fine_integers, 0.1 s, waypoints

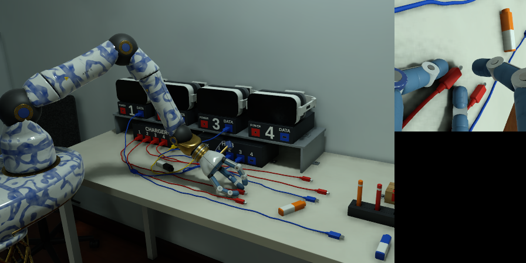R 463 -453 23, 9 -81 -58, -82 -39 41, 30, tips 0 -23 147, 20 12 146, -20 11 147. Base. Camera -526 -1036 612, 76 56 -33, 58 -81 -6
46278,-45324,2342,20254,-10138,6312,3025,0,-2320,14658,2031,1152,14626,-1983,1132,14657,0,0,0

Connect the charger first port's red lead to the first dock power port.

46291,-45326,2212,20191,-10107,6336,3049,0,-2327,14657,2039,1159,14622,-2046,1120,14650,0,66,1
